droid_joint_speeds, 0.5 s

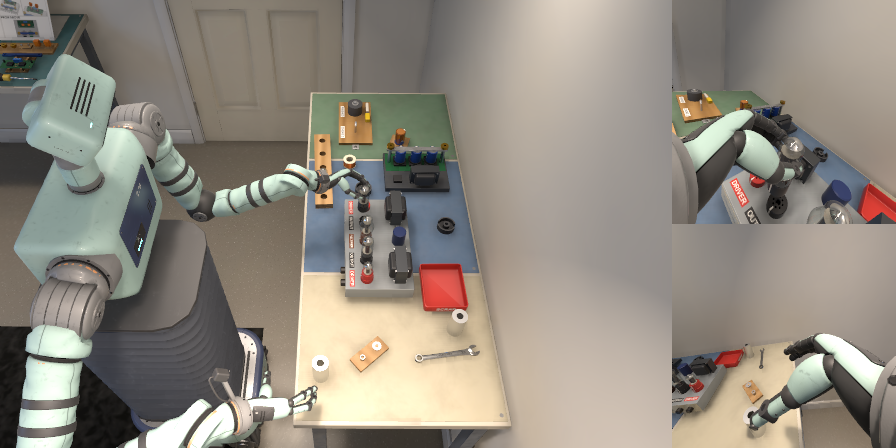R joints -12 61 12 127 83 -47 74, 409 -309 268, 28 77 -57, 94 -34 0, 81, tips 13 -10 103, 18 89 104, 3 90 105. L joints 16 -1 5 104 -5 -62 107, 576 263 186, 80 -34 -49, -39 -92 0, 26, tips 13 -19 104, 17 -57 105, 3 -58 105. Torso joints 327. Base. Camera 498 -658 1262, 0 60 -80, 100 0 0

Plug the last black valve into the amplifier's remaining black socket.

[0.00, 0.00, 0.01, 0.00, 0.00, 0.00, 0.00, 0.00, 0.000, 0.000, 0.000, 0.000, 0.000, 0.000, 0.000, 0.000, 0.000, 0.03, 0.03, -0.11, -0.13, -0.20, 0.01, 0.28, 0.87, 0.000, 0.000, 0.000, 0.000, 0.000, 0.000, 0.000, 0.000, 0.000, -0.002, 0.000, 0.000, 0.000]
